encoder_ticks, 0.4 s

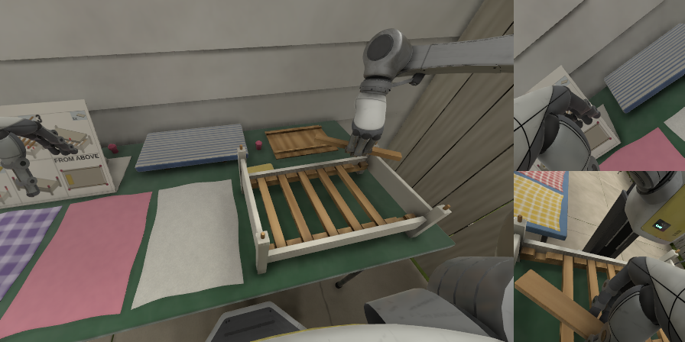R joints 106 87 -113 98 -46 92 52, 459 -374 180, 10 -7 -99, -85 52 -12, 20, tips 13 18 137, 24 55 133, 6 54 131, -10 52 126. L joints 41 97 -17 121 -95 76 -138, 492 352 232, 0 0 -100, -100 0 0, 104, tips 9 10 133, 25 -112 135, 6 -113 135, -11 -113 131. Torso joints 568. Base. Head -12 46. Camera 133 -17 508, 68 -14 -72, -21 -98 0
3251,3042,758,3164,1523,3095,2634,20,13,18,137,24,55,133,6,54,131,-10,52,126,2517,3150,1849,3421,972,2909,477,104,9,10,133,25,-112,135,6,-113,135,-11,-113,131,568,0,0,2048,1912,2571

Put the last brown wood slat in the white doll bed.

3237,3121,749,3205,1543,3027,2768,5,15,33,136,23,49,130,6,48,128,-11,48,123,2518,3150,1849,3421,971,2910,477,104,9,10,133,25,-112,135,6,-113,135,-11,-113,131,568,0,0,2048,1913,2571
